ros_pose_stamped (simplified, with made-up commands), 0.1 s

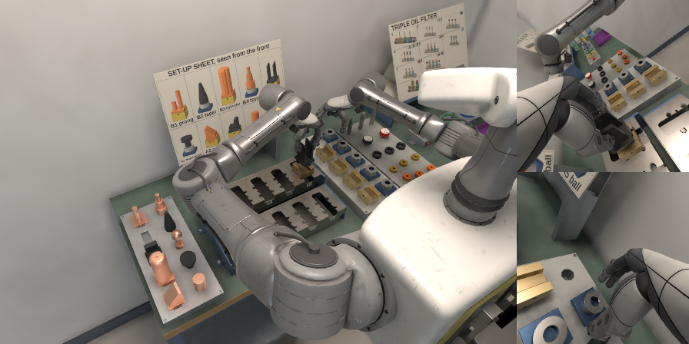R 749 -390 76, -1 0 -100, 87 50 0, 67, tips 12 10 134, 26 93 136, 7 92 136, -11 44 71. L 610 -160 187, -1 1 -100, 0 100 1, 28, tips 15 -30 134, 26 -74 135, 8 -74 136, -11 -47 60. Base. Camera -81 415 975, 61 -35 -71, -50 -86 0
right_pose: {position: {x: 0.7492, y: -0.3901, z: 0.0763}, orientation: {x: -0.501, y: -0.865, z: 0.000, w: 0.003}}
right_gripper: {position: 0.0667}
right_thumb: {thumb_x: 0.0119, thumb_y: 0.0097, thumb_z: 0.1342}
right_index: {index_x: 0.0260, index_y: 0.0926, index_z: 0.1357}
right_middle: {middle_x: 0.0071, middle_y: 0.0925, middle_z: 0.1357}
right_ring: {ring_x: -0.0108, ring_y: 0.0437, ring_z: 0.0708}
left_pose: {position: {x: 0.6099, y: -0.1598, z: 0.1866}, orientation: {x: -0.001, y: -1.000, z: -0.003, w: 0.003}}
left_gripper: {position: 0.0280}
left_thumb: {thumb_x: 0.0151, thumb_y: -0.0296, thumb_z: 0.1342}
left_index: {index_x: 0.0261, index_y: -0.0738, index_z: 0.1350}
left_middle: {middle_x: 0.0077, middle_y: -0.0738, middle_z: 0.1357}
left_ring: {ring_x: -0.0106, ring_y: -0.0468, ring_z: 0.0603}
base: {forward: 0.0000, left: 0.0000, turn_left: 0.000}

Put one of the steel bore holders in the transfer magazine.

right_pose: {position: {x: 0.7496, y: -0.3889, z: 0.0753}, orientation: {x: -0.501, y: -0.865, z: 0.001, w: 0.001}}
right_gripper: {position: 0.0664}
right_thumb: {thumb_x: 0.0120, thumb_y: 0.0093, thumb_z: 0.1342}
right_index: {index_x: 0.0260, index_y: 0.0928, index_z: 0.1357}
right_middle: {middle_x: 0.0070, middle_y: 0.0929, middle_z: 0.1357}
right_ring: {ring_x: -0.0109, ring_y: 0.0441, ring_z: 0.0703}
left_pose: {position: {x: 0.6103, y: -0.1592, z: 0.1819}, orientation: {x: -0.001, y: -1.000, z: 0.001, w: 0.000}}
left_gripper: {position: 0.0134}
left_thumb: {thumb_x: 0.0179, thumb_y: -0.0611, thumb_z: 0.1223}
left_index: {index_x: 0.0235, index_y: -0.0597, index_z: 0.1305}
left_middle: {middle_x: 0.0059, middle_y: -0.0574, middle_z: 0.1288}
left_ring: {ring_x: -0.0106, ring_y: -0.0462, ring_z: 0.0604}
base: {forward: -0.0001, left: -0.0001, turn_left: -0.001}
